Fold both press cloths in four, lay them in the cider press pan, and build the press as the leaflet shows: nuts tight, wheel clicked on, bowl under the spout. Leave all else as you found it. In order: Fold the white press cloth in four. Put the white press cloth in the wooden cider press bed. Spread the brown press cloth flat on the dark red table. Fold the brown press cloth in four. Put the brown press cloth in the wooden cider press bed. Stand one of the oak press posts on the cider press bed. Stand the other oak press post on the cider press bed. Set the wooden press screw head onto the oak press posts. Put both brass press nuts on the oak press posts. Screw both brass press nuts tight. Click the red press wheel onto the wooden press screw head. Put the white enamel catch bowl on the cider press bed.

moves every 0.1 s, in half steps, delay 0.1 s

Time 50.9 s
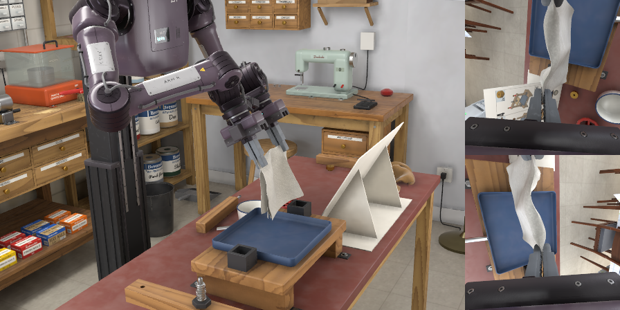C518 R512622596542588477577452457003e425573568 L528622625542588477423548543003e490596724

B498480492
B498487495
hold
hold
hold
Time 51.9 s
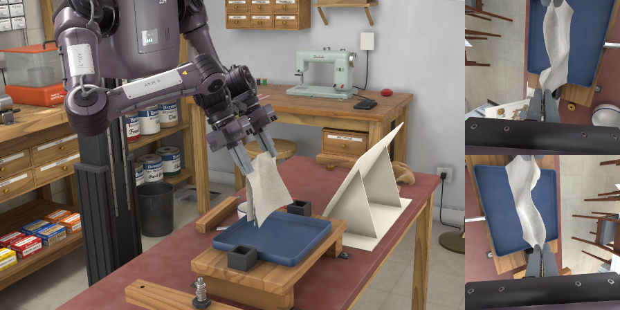C518 R504622586541588476576452455003e416573560 L521622615542588476425548545003e486596714

hold
hold
hold
R528504478502500502500e520474484 L528504478502500502500
R556508453505500507500e541452474 L556510451505500507500
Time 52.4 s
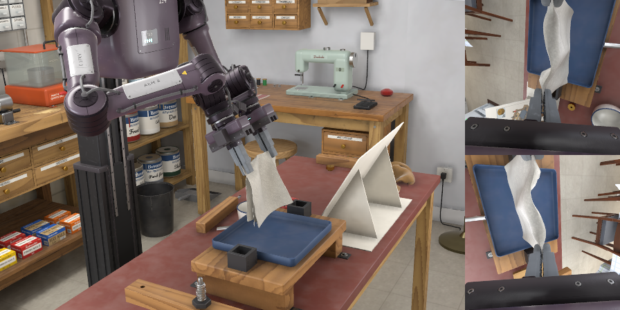C518 R504622586541588476576452455003e416573560 L521622615542588476425548544003e485596714

R567510439505500507500e544458486 L569514440504500509500
R567510441505500507500 L567514441504502509500
R563508447505500507500 L563510447505502507500
R560508452505500507500 L559510450503500507500
R545520465503500505500 L545522463501500504500
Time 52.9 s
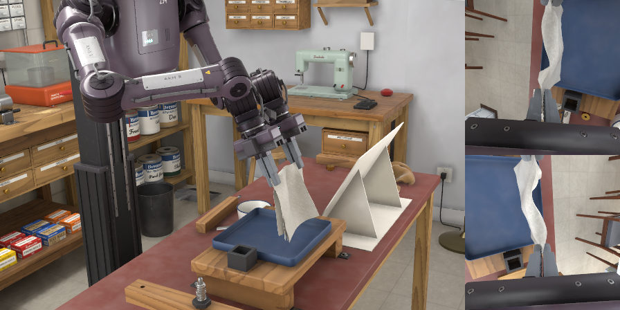C518 R522626571534592479579460454003e428564558 L538625599535592480421540547003e489591694

R526536477502500502500 L528536478502500502500
R503548495 L507548495
R486554509e485526511 L488554508
R471554520499500496500 L473556520497500497500
R461548526497500493500 L461548526495500495500
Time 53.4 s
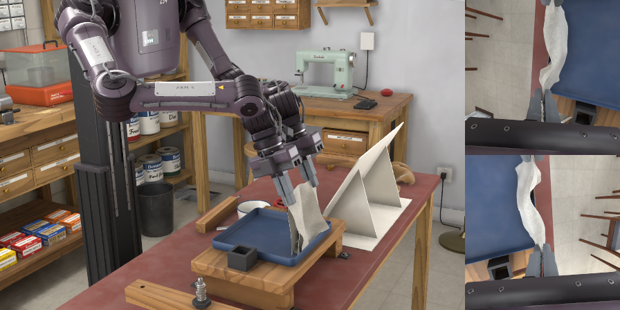C518 R527637566532593481580463453003e431566561 L544637594532593482420537547003e493587688

R455544527495500493500 L456546529495500493500
R454542529495500493500 L454544529495500493500
R454542531495500493500 L454542529495502493500
R452540530495500493500 L454540529495502493500
R452540530495500493500 L454540531495500493500
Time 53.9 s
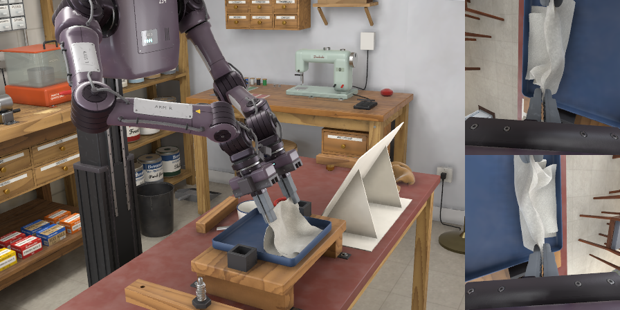C518 R516650573537590478577456454003e418571559 L532650601538590478423544546003e492591701

R452540530494500490500 L452540530495500493500
R452540530496500491500 L452538530494500492500
R454536529495500493500 L454536529494500492500
R462532524497500495500 L462532524
R471526518 L471526520
